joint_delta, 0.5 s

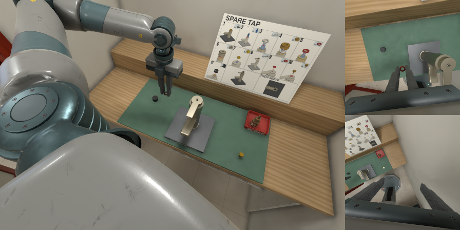R joints 164 18 -129 76 -33 109 -128, 463 -182 776, 4 -14 -99, -22 -97 12, 128. L joints 94 77 -105 131 -97 81 -106, 423 401 204, 0 0 -100, 34 -94 0, 20. Torso joints 855. Base. Head 44 56. Camera 105 52 719, 40 39 -83, 70 -72 0

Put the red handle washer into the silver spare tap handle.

R500499501496501503499500 L566325549488604550652498 T498 B500500500 E499500
